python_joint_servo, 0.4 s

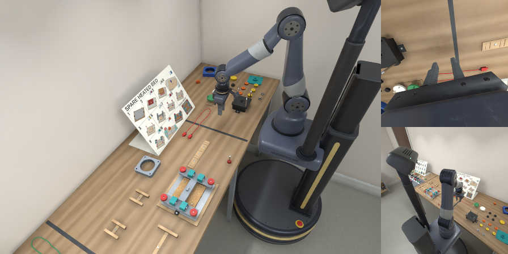R joints -19 21 107 1 52 13, 390 114 932, 0 1 -100, -10 100 1, 33. Torso joints 480. Base. Camera 18 1006 1753, 39 -60 -70, -87 -49 -6
arm.servo_j([-0.325, 0.363, 1.871, 0.010, 0.905, 0.223])
arm.gripper.move(0.033)
torso.move(0.480)
base.move(0.000, 0.000, 0.000)

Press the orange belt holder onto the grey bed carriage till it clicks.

arm.servo_j([-0.099, 0.493, 1.689, -0.005, 0.953, -0.075])
